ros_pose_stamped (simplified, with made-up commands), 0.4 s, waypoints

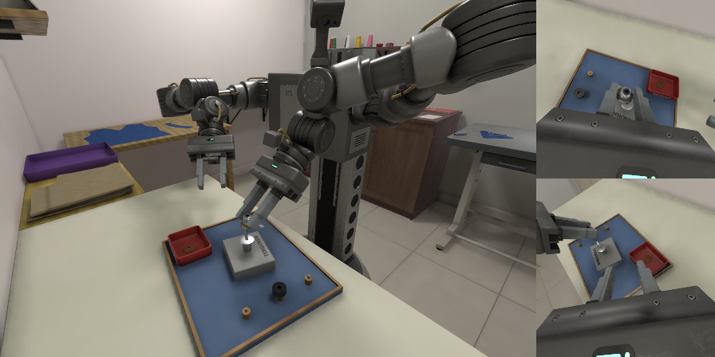R 561 98 135, 47 65 -60, 81 -59 0, 40. L 579 255 121, 75 -8 -66, -10 -99 0, 28. Camera 816 580 388, -60 -68 -42, -74 67 -3
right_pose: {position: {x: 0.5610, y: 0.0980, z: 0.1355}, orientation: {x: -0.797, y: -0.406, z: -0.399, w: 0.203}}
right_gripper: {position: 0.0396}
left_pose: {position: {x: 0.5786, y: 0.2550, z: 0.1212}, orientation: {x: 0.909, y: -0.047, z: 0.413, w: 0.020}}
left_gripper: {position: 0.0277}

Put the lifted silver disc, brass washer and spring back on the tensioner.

right_pose: {position: {x: 0.5613, y: 0.0975, z: 0.1351}, orientation: {x: -0.797, y: -0.406, z: -0.398, w: 0.202}}
left_pose: {position: {x: 0.5738, y: 0.2404, z: 0.1122}, orientation: {x: 0.910, y: -0.047, z: 0.412, w: 0.020}}
left_gripper: {position: 0.0218}
